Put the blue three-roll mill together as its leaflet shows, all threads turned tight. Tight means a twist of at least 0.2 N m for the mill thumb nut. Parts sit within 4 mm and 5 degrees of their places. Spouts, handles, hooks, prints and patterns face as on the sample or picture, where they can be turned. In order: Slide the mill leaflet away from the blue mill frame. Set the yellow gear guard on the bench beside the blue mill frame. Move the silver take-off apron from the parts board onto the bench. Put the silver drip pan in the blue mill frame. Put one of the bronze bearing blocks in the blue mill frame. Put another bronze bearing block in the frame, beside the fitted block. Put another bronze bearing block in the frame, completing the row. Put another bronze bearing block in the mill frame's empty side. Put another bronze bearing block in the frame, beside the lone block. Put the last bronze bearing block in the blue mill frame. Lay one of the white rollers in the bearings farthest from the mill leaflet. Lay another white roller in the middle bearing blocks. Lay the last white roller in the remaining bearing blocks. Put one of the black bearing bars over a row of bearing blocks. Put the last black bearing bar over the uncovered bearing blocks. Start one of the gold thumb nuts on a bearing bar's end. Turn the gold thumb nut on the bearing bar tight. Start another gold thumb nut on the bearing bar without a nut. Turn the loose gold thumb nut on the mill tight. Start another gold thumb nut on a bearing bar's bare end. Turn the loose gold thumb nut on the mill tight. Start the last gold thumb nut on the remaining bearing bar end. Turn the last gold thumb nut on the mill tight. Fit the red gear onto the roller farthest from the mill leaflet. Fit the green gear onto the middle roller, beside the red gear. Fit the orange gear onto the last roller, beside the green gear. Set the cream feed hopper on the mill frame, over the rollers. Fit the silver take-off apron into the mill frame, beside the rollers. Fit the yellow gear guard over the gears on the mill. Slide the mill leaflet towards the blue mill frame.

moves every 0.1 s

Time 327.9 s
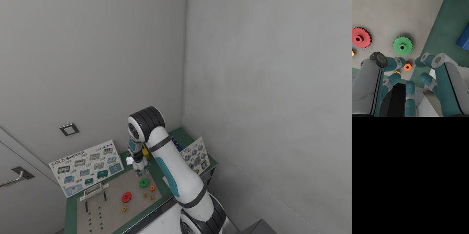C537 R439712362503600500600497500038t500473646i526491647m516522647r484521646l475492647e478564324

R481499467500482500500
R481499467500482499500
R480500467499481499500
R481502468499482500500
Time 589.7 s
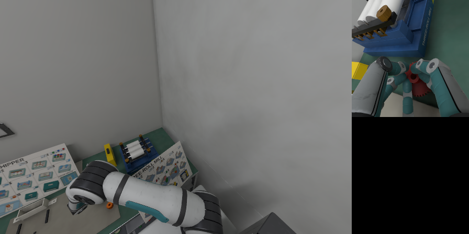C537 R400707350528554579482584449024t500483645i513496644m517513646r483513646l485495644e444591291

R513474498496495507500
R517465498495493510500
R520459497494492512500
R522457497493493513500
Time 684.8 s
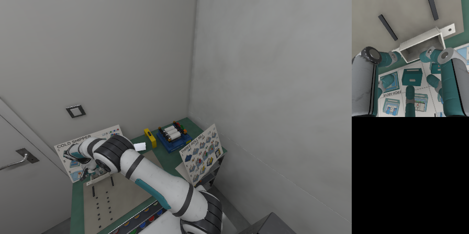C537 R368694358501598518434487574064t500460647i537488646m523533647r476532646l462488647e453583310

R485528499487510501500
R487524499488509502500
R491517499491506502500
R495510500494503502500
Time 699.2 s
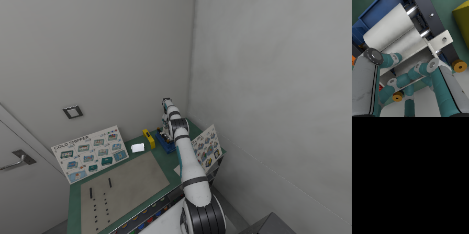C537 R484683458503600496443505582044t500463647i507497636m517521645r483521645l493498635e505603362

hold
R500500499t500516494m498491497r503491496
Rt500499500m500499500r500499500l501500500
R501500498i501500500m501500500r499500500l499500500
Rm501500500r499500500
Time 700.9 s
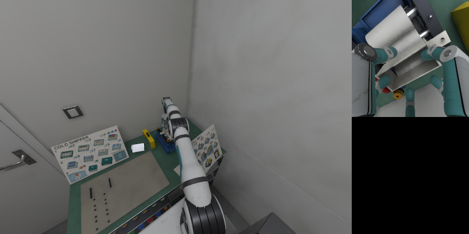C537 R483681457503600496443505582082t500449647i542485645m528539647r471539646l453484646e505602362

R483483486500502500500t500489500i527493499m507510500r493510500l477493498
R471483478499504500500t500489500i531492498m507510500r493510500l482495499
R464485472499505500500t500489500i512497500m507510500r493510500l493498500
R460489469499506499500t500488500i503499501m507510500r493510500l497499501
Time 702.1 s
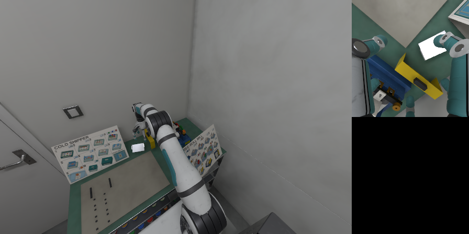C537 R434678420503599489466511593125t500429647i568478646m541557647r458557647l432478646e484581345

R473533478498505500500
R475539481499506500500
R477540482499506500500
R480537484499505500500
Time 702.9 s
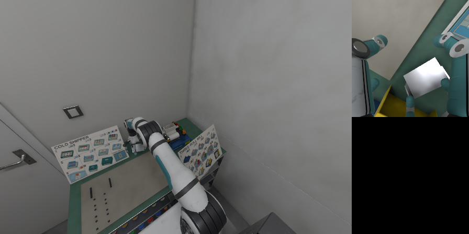C537 R418703408503599487477514596126t500429647i568478646m541557647r458557647l433478646e473595344

hold
hold
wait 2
R503498501
hold
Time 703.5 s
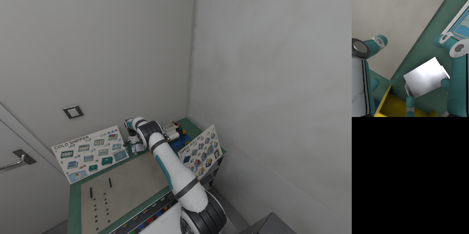C537 R418703408503599487477514596126t500429647i568478646m541557647r458557647l433478646e473595345

hold
hold
R501502499
R501505499
R501510500
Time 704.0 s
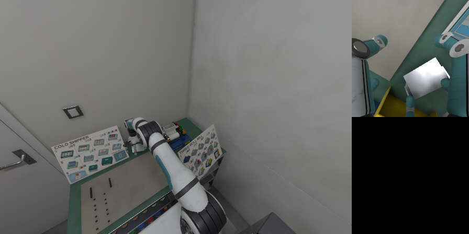C537 R418704408503599487477514596126t500429647i568478646m541557647r458557647l433478646e473596345

R501513500
R501514499499500500500
R501511499
R501507500
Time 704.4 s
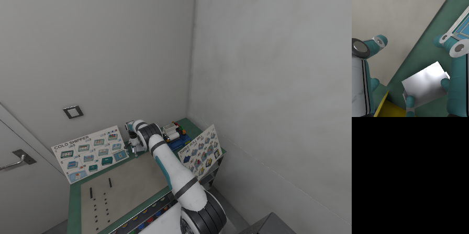C537 R418710408503599486477515596126t500429647i568478646m541557647r458557647l433478646e472600346

R501503500
R502501498t500496500i503499500m503504500r498504500l496499500
R502500497t500493500i507497500m506508500r495508500l493498500
R502500497t500492500i508497500m508510499r492510499l492498500
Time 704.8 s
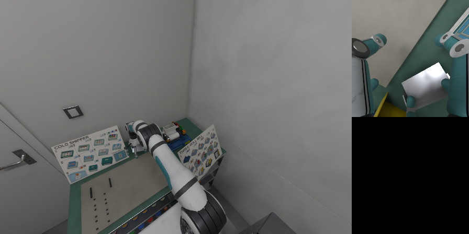C537 R418711408503599486477514596132t500425647i571477647m542560647r458560647l429477647e472600346

R502500498m509509499r492509499
R502500498m509507498r491506498l497499500
Rt500501499i499500500m508502498r492503498l501500500
Rt500498500i502499500m510504498r490505498l498499500
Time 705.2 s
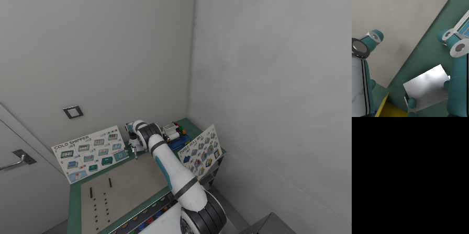C537 R418711407503599487477514596142t500421647i576475647m543567647r457566647l424475647e472600346

Rt500497500m511505497r488506497l497499500
Ri503499500m512505497r487506497
Rr487506497
Rm513504497r486506497
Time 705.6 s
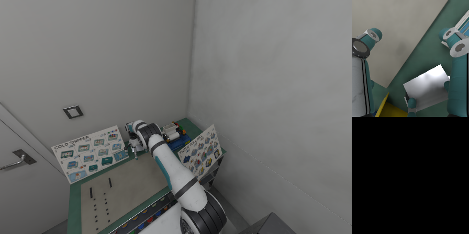C537 R418711407503599487477514596146t500418647i579474647m543568647r457567648l421474647e472599346

Rm514504496r485506496
hold
Rm515503496r484505495
hold
Rm516503496r483505495
R502499499m517503495r482505494
R502497499r481505494
R501492499m518503495
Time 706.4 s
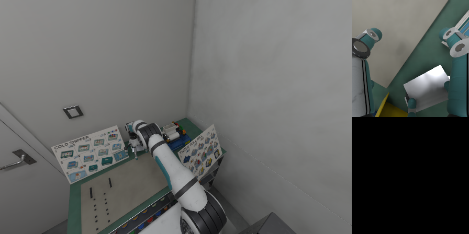C537 R418711407503599486477514596146t500418647i579474647m543568647r456568647l421474647e472599345

R501487500m519503495r480505494
R501483500m520503494
R502483500m521503494r479504494
R501485500r478504493
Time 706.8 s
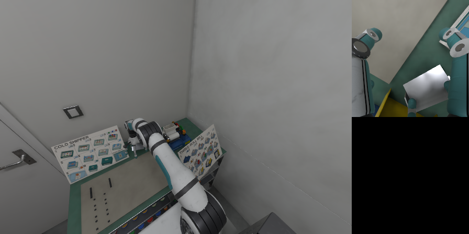C537 R418705407503599486477515596146t500418647i579474647m543567647r456568647l421474647e473596345

R501490500m522504494
R501494500m523504493r477504493
Rm524504493r476505492
Rm525504493r475505492
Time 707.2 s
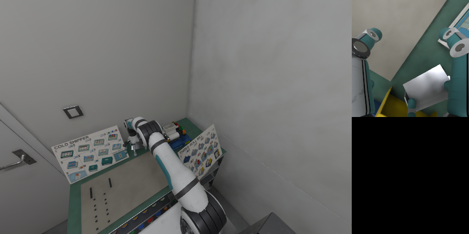C537 R418702407503599485477515596145t500417647i579474647m544567647r456567647l421474647e473595344

Rm526504492r474505492
Rm526504492
R502495499m527504492r472505491
R503491499m528505491
R504484500501499500500m529505491r471505490
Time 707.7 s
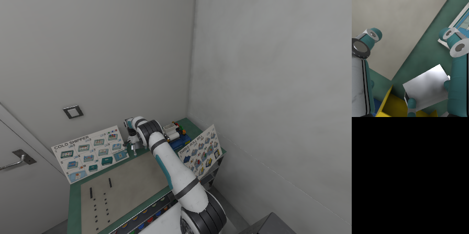C537 R419701407503599486477515596145t500418647i579474647m544566647r456566647l421474647e474593344

R505478500501498500500m530505490r470506490
R505473500
R506471500500498501500m531506489r469506489
R506471500500497501500m532506489r468506489
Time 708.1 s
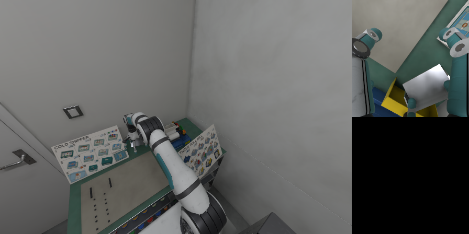C537 R420690407503599486474514596145t500418647i579474647m544566647r456566647l421474647e476586342

R506470500501498500500m533506488r467506488
R506471499501498500500m534506488r466506488
R506471499501498500500r466507487
R507471500500498500500m535507487r465507487
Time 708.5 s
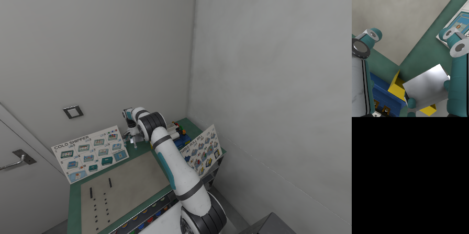C537 R422678407503599487471513595144t500418647i579474647m544566648r456566647l421474647e479579339

R509473500500497500500m536507486r464507486
R514480500m537507486r463507486
R519486501501498500500m537508485
R524492502501498500500m538508485r462508485
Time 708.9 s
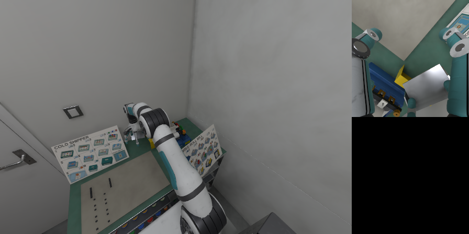C537 R428669407504599488468513594144t500418647i579474647m544566647r456566647l421474647e482573337

R528496502500497500500m539508484r461508484
R530498501m540508484
R530499502501498501500m540508483r460508483
R529499501501498501500m541509483r459508483
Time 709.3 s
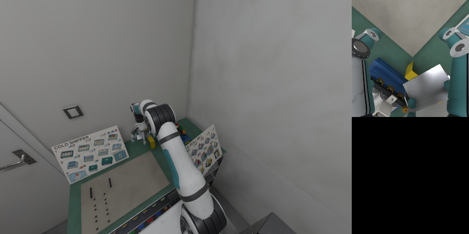C537 R440669408504599488464513593145t500418647i579474647m544566647r456566647l421474647e489567336

R529498502501498500500m541508482
R529498502501497500500m542509482r458509482
R530498502m542509481
R530499501500498500500r458509481
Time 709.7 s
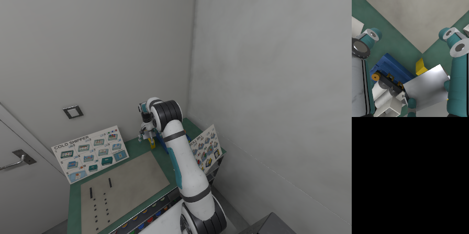C537 R453669410504599489461512591145t500418647i579474647m544567647r456567647l421474647e495562335

R529499501500498500500m542510481r458509481
R529498502501498500500r458510481
R529498502501497500500m543510480
R530499501m543511480r457511480
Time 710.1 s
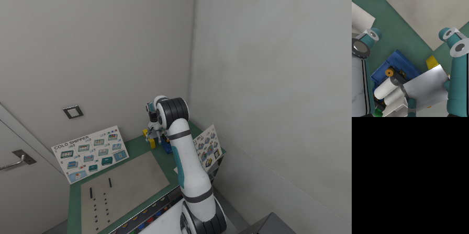C537 R465669411504599489458512590146t500418647i579474647m544567647r456567647l421474647e500559335

R529499501501498500500m543511479
R529498501501498500500m543512479
R529498501501498500500r457511479
R529498501501497500500r457511479
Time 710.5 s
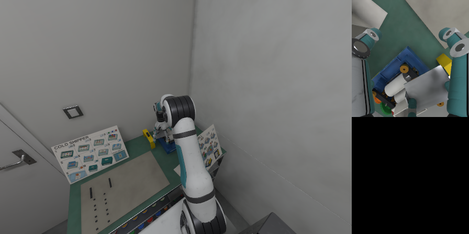C537 R478669412504599490455511589147t500418647i579474647m544568647r457568647l421474647e505557334

R529499501m543511479r457512479
R529499501500498500500
R529498502501497500500m543511479
R529498502m543512479
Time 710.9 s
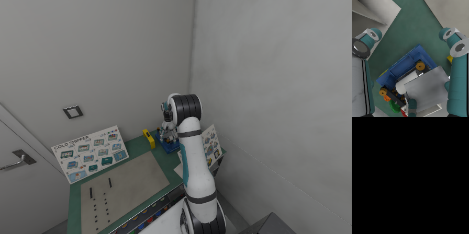C537 R491669413505599491451510587148t500418647i579474647m544569647r456569647l421474647e510555333

R529499501501498500500
R528500501501498500500r457512479
R527501501501498500500
R525505501500498500500
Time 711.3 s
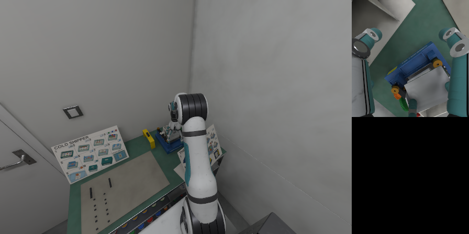C537 R503669414505600492449510585149t500418647i579474647m544570647r457570647l421474647e515554333

R522509501500497500500
R518516500
R514521500501498500500r457512479
R510522500
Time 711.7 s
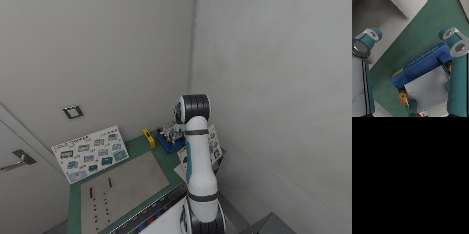C537 R511677414505599491446510583149t500418647i579474647m544570647r457570647l421474647e518556336

R507520499501499500500
R504519499m542510479
R502517499
R500517499
